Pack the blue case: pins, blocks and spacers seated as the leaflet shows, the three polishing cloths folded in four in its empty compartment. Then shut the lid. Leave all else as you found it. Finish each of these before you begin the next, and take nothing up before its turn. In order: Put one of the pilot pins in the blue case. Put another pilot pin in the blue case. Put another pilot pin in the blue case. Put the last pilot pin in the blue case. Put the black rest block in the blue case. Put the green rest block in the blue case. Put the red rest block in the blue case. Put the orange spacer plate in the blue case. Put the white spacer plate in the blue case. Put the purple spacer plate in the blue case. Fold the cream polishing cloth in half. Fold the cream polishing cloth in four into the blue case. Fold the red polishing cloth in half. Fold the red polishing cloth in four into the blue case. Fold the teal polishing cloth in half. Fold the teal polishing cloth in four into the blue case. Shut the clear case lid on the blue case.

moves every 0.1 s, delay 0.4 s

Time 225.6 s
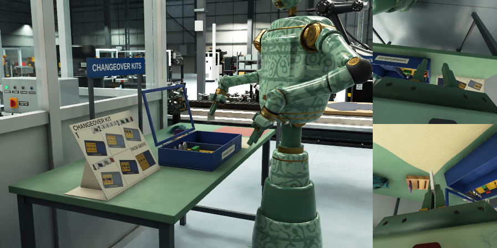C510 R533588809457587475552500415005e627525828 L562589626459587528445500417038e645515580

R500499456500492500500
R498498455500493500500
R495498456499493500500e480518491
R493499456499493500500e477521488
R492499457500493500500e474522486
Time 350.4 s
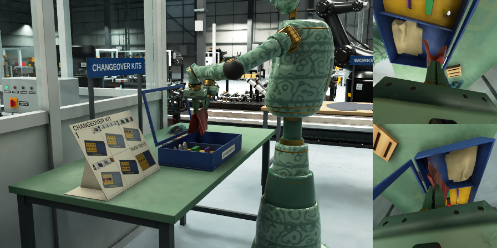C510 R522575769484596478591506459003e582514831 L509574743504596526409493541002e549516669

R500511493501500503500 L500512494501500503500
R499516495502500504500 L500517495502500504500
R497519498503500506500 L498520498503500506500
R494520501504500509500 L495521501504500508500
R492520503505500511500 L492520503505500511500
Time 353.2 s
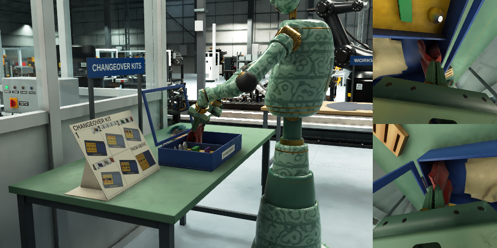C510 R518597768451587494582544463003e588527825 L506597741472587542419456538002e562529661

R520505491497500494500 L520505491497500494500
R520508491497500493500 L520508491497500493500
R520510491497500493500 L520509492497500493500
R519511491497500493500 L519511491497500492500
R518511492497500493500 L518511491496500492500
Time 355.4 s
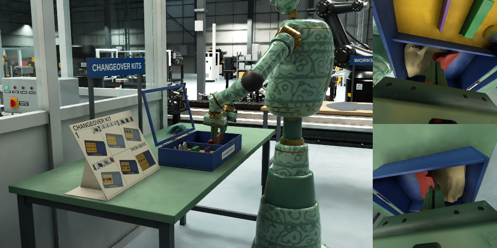C510 R544608756476596483590515459003e593534824 L532608730498595530410485541002e567528655

R509511496498500494500 L509512496497500495500
R507511497498500496500 L507510497498500496500
R506509498498500497500 L506509497499500497500
R504506499 L504507498499500498500
R503504499499500499500 L503505499
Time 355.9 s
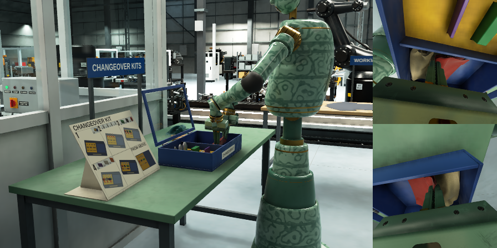C510 R548613754484596479591506459003e595536822 L536613728505596526409494541002e567530657

R502502499 L502502499499501499500
hold
L500499500500500500500
hold
R501500500500500500523 L501500500500500500524
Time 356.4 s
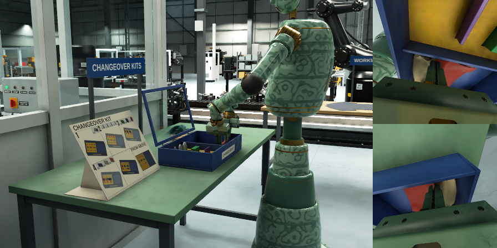C510 R550617753489597477591501459003e596538820 L538617727510597524409499541002e567532658

R502499499 L503499499
R505497498501501499500 L505497498
R507494497 L507494497
R508491497 L508491497
R507487498 L507487497
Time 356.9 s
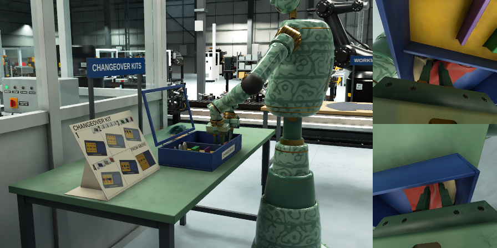C510 R551618753489597476591500459026e596538820 L539618726510597524409500541026e567532658

R505483498 L505483498
R502479499e493491509 L502479499
R500476502 L499476499
R498475505 L496475501
R497475506500500499500 L494475502
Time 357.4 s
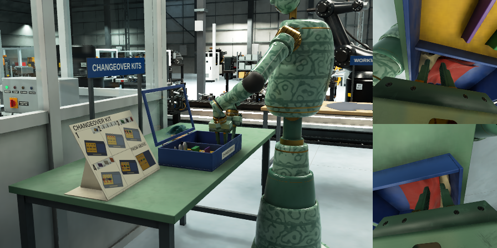C510 R554613752489597477591500458026e596537822 L542613725510597524409500541026e568529655

R496476507501500499500 L493475503499500500500
R496477508 L492475503
R495476509501500499500 L492476503
R495477509501500499500 L493477503499500500500
R495479509501500499500 L493479503499500501500
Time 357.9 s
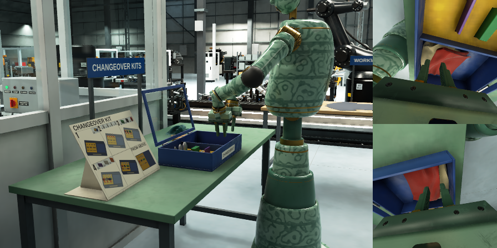C510 R554601753490597477591500458026e593532827 L541602725510597524409500541026e566524651

R496482508 L493482503
R497485506501500499500 L495485502499500500500
R497488505 L496487502
R498491504501500500500 L497491501
R499493503 L498493501
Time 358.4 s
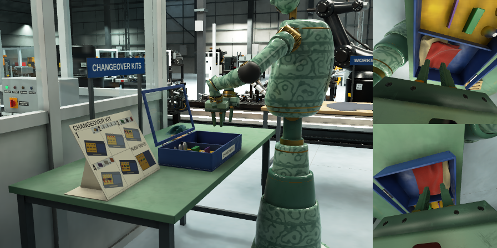C510 R551588758491597479591500458026e589526832 L536588727509597522409499541026e563519651

R500496501
L500499500
hold
hold
R501495507500501500512 L500497501500500500524
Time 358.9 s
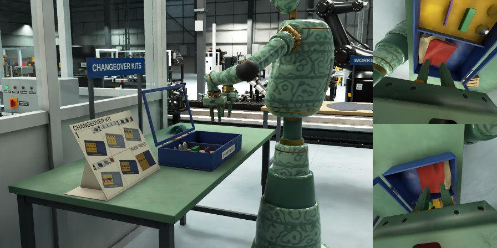C510 R549583760491598480591500458026e587522835 L534583727509597521409500541026e561516651

R502491514499502500500 L501495502
R504486522499502500500 L501492504501499500500
R505484529499503501500 L501490505502499499500
R504482536498505501500 L502488506502499499500
R504481540498507501500 L503487507502499499500
R503481543498508501500 L503487509502499499500
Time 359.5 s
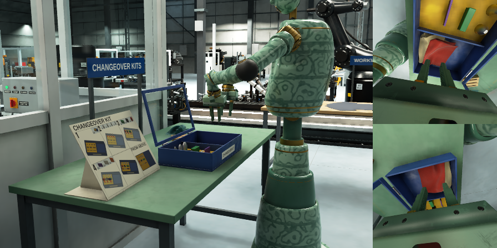C510 R550581763491597480590500457038e588521838 L534582727509597521409500541026e561516651

R503483544498508501500 L502487509502498499500
R502485545497508501500 L502488509503498499500
R501487545497509501500 L503488509503499499500
R500489546498510501500 L504489510502499499500
R500491546498511502500 L504489510502498499500
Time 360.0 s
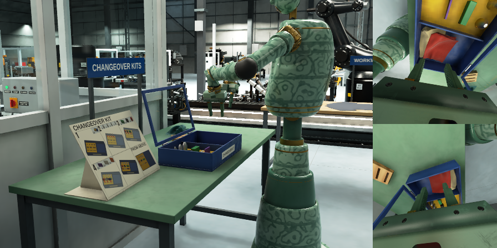C510 R552571782486596478585500448038e595515857 L535576731510596525408500539050e559514651

R499493546498512502500 L503489510503498499500
R498494547498512502500 L504489511503498499500
R497495547497512502500 L504490511502498499500
R496497547497512503500 L504490511502499499500
R494498547498513503500 L504490511503499499500
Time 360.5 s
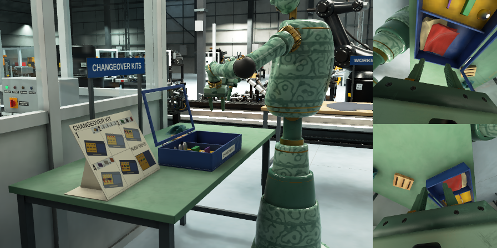C510 R552565807479595476575500434038e611510874 L537570736511595529407500536050e558513653

R492497547498513504500 L504490511503498499500
R490498546498513504500 L504491511503498499500
R488499547498514504500 L504491512502498499500
R486500547498514505500 L504491512502498499500
R485500546498513505500 L504491512503498499500
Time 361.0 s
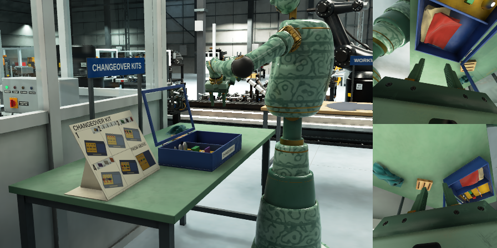C510 R550562832469592478558500418038e627506884 L539564742512593534406500533050e556513654

R484500545498513505500 L504492512503498499500
R482500545499514506500 L504492512503498500500
R480502545499514506500 L504492512503498500500
R480502544499514506500 L504491512503498499500
R481503540500513505500 L504492511502498499500
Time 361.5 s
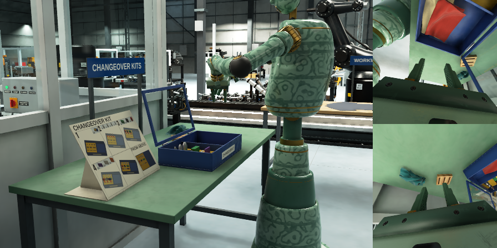C510 R543562857457589483536499407038e635504887 L541559748512591539405500530050e554513657

R482502534500511505500 L504494510502498499500
R485501525500508504500 L503496508
R489501518501506503500 L502496505501499500500
R494500509
L501499501
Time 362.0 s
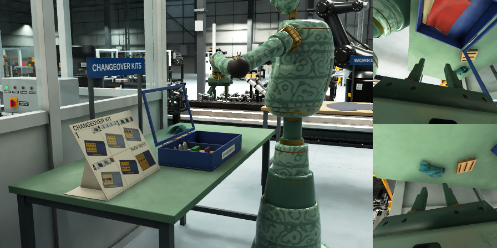C510 R533563881446584493512499401038e634505886 L543555755511589544403500526050e553514660

hold
hold
R500500500
R500503500e500505500 L500504499e500503499
R500509499e501513499 L500510499e499507499
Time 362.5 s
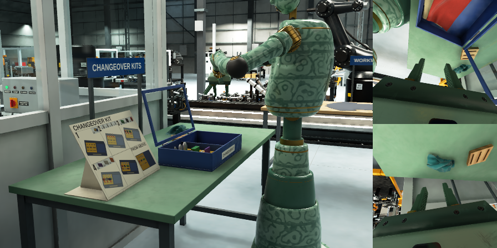C510 R528564889442581498503500400038e631507885 L544554757511589545403500524050e552514662

R500517499e501522499 L500516500e498512499
R500522500e501526499 L500521500e497516499
R500527500e501529499 L500526500e498520499
R500525499e501527500 L500524500e498520499
R500522499e500525500 L501522500e498519499
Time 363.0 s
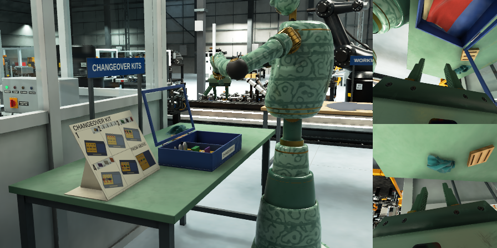C510 R528567889442581498503500400038e631509885 L543557757511589545403500524050e552515662

R501519500e501523501 L500519499e497518499
R501519500e501523501 L500519500e497519499
R500520500e500523501 L501520500e497519499
R500521500e500523501 L501520500e497519499
R500520500e500523502 L500520500e497519499
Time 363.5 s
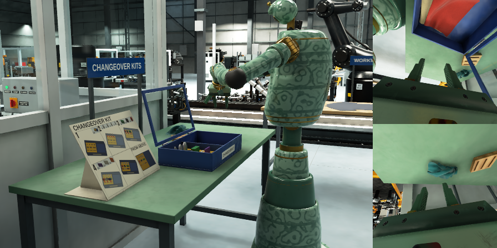C510 R528580889442581498503500400038e631524884 L543570757511589545403500524050e550525661

R500520500e500523502 L500521500e497520499
R501520500e501523502 L500520500e497520499
R501520500e501523502 L500519500e497519499
R500518500e501522502 L501518500e496518499
R500516500e501522502 L501517499e495517499
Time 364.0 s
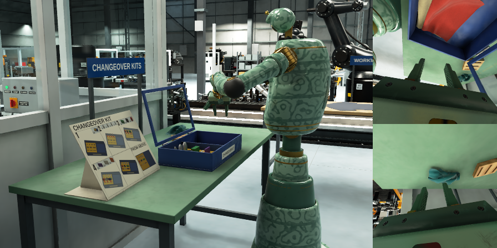C510 R528591889442581498503500400038e631536885 L543581757511589545403500525050e549536661

R500511500e501519503 L500512499e495514499
Re501511502 Le497507499
hold
hold
L501501500
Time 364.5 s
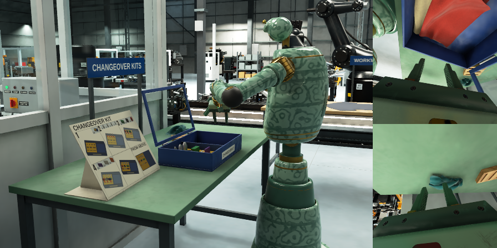C510 R528601889442581498503500400038e632548886 L543591757511589545403500524050e547546660

hold
hold
R495504500500501501500
R488509500
R478516500499501502500
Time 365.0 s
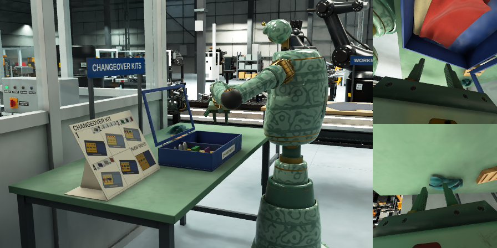C510 R528601889442581498503500400038e632551886 L543591757511589545403500525050e546547660

R471521500500501503500
R468526500
R469526501500501502500
R474522501
R481517500
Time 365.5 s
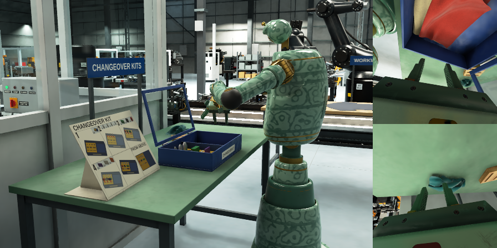C510 R521606889440580498502499400038e627554884 L543591757511589545403500524050e546547660

R489509500
R497503500
hold
hold
R496501502
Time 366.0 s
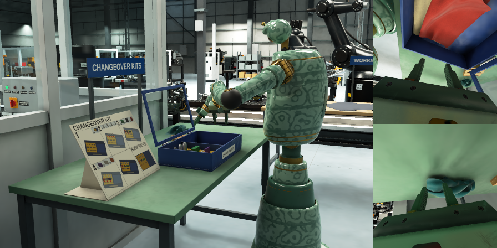C510 R508618889438579498501499400038e611560873 L543591757511589545403500525050e546547660

R492503503
R490504503
R490505502501500500500
R493507502
R496507501
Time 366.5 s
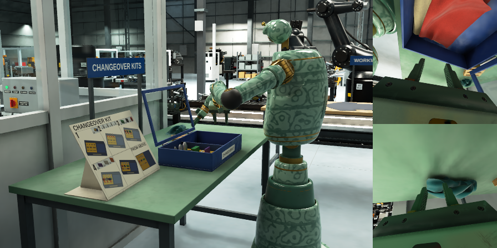C510 R506619890438579499501499400038e609560872 L543591757511589545403500525050e546547660

R498506501
R500505500
hold
R501501500
hold
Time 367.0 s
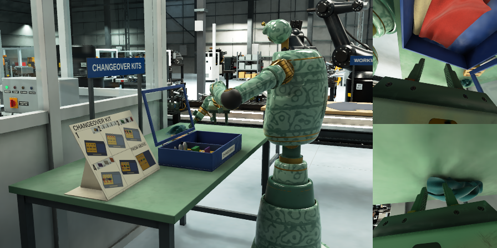C510 R502623891438579499501500400038e602560867 L543591757511589545403500525050e546548660

hold
hold
R500501500
R500502500
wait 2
R501500500
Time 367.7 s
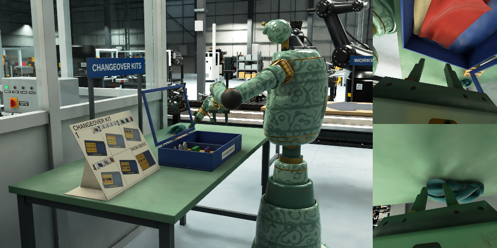C510 R502624891438579499501500400038e601560866 L543591757511589545403500525050e546548660

R501501500
hold
hold
R500500500
R500501500
hold
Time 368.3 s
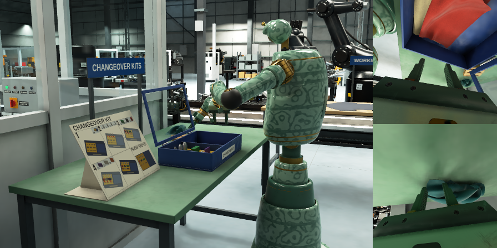C510 R502625891438579499501500400038e600560865 L543591757511589545403500525050e546548660

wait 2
R501501499
R501503498
R500503498
R500501499
hold
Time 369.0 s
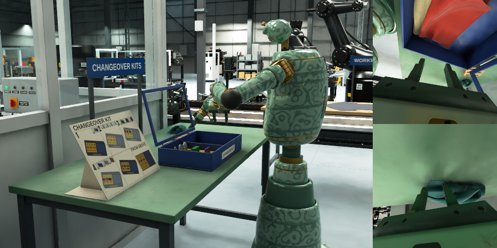C510 R502625891438579499501500400038e600560865 L543591757511589545403500525050e546548660

R501502500
hold
hold
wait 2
R501502500500500500492
hold
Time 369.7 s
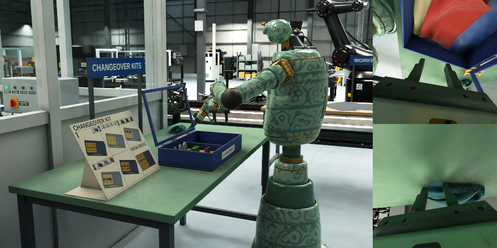C510 R502626890438578499501499400038e600561864 L543591757511589545403500525050e546548660

hold
R500502501501500499492
hold
R501503500500500499492
hold
R501502501500500500494
hold
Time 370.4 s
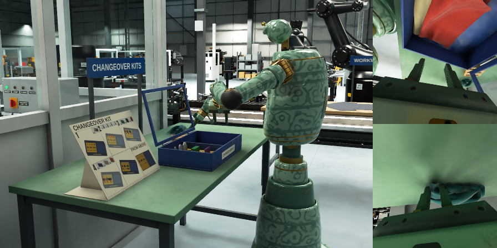C510 R502626890438578499501499400022e600561864 L544591757511589545403500525050e546548660

R501502501501500499497
hold
R501503500500500499497
hold
R501502500
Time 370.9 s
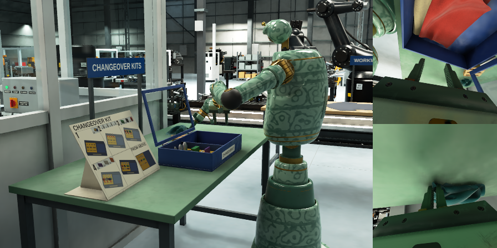C510 R502626890438578499501499400002e600561864 L544591757511589545403500525050e546548660

hold
hold
hold
hold
hold
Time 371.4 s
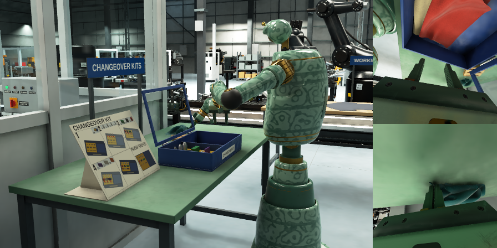C510 R502626890438579499501499400002e599561864 L543591757511589545403500525050e546548660

R501503500
hold
R501502500
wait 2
R501496500 L500500501501500500500
R502490500 L499500501502501500500
R502480499 L499499501502501499500
R502474498500499500500 L499499502503501499500
R503468498 L499500503504501499500
R503465498500498500500 L498500503504501499500
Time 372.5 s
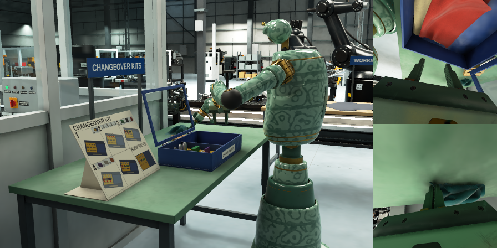C510 R502626890439579499501499400002e600561865 L543591757511588546403500525050e546548660

R504464497500497500500 L498500503504501499500
R505463496500497499500 L498500503504501499500
R505463496500496499500 L498500503504502499500
R506463495500495499500 L497500503504502499500
R508465493500495499500 L497500504505501499500
